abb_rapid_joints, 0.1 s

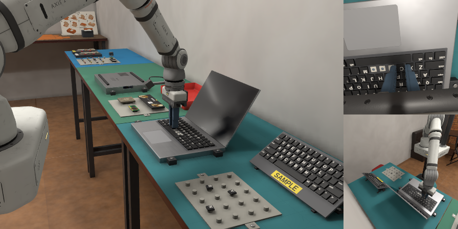R joints -41 62 75 0 43 33, 551 423 839, -1 -1 -100, -14 99 -1, 16. Torso joints 583. Base. Camera 275 -680 1256, 22 92 -32, 97 -23 1
MoveAbsJ [-40.8,61.9,75.3,-0.2,43.3,33.0], vmax, fine, tool0;
g_MoveTo 16.1;
Set_torso [583.2];
Set_base [0.0,0.0,0.0];

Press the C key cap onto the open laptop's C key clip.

MoveAbsJ [-40.8,61.8,75.4,-0.2,43.3,33.1], vmax, fine, tool0;
g_MoveTo 11.1;
Set_base [0.2,0.0,0.0];
